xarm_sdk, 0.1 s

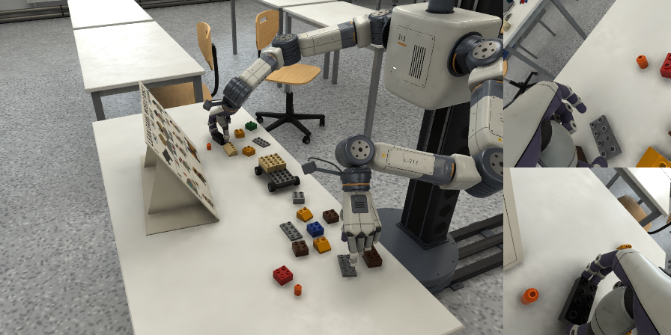R 674 -282 781, 0 0 -100, 21 -98 0, 61, tips 15 7 125, 24 84 126, 6 83 125, -10 40 66, -21 39 60. L 616 419 808, 0 -1 -100, -38 -93 1, 44, tips 15 -6 120, 15 -87 121, 6 -44 74, -10 -40 66, -22 -39 60. Base. Camera 1066 959 1455, -32 -78 -53, -92 39 -2
right.set_servo_cartesian([674.1, -281.8, 781.1, -179.9, -0.1, 12.0])
right.set_gripper_position(544)
right.move_thumb(14.9, 7.1, 124.6)
right.move_index(24.0, 84.0, 125.6)
right.move_middle(6.2, 83.3, 125.3)
right.move_ring(-9.7, 40.3, 65.9)
right.move_little(-21.0, 38.8, 59.6)
left.set_servo_cartesian([615.8, 419.0, 808.3, 179.6, 0.0, -22.2])
left.set_gripper_position(388)
left.move_thumb(15.2, -6.5, 119.7)
left.move_index(15.1, -86.9, 121.1)
left.move_middle(6.2, -43.7, 74.2)
left.move_ring(-10.0, -40.0, 66.1)
left.move_little(-21.6, -39.1, 59.6)
base.move(0.0, 0.0, 0.0)

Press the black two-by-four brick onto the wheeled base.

right.set_servo_cartesian([674.3, -280.8, 794.9, -179.9, -0.1, 12.3])
right.set_gripper_position(530)
right.move_thumb(14.9, 8.8, 124.6)
right.move_index(24.0, 80.3, 125.6)
right.move_middle(6.3, 82.4, 125.3)
right.move_ring(-9.8, 40.4, 65.5)
right.move_little(-21.6, 38.7, 59.6)
left.set_gripper_position(385)
left.move_thumb(15.2, -6.4, 119.7)
left.move_middle(6.4, -43.8, 74.0)
left.move_ring(-10.3, -40.1, 66.5)
left.move_little(-21.4, -39.2, 59.5)
base.move(-0.2, 0.0, 0.0)
